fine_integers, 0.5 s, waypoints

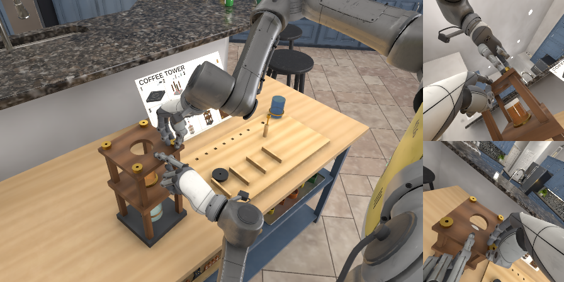R 593 20 322, -1 2 -100, 99 -17 -1, 12, tips 16 37 134, 26 61 134, 6 68 136, -11 45 61. L 567 89 251, 87 6 -49, -49 -4 -87, 0, tips 27 -85 102, 33 -119 131, 5 -44 70, -11 -40 63. Base. Camera 186 463 836, 42 -64 -65, -83 -56 2
59284,2035,32165,-23882,-20141,-93,1163,1635,3697,13377,2577,6135,13412,609,6825,13561,-1067,4499,6108,56746,8890,25078,-16228,15075,-8931,0,2717,-8524,10218,3301,-11904,13124,541,-4364,6989,-1075,-4026,6334,0,0,0

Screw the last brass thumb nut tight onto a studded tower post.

59474,2191,32052,-29488,-10884,73,1634,1543,3444,13376,2576,6539,13457,679,6831,13508,-1067,4499,6208,56923,9093,24514,-16282,15156,-8802,0,2755,-8621,10178,2871,-9980,13508,553,-4336,6882,-1079,-4032,6371,-9,-29,2
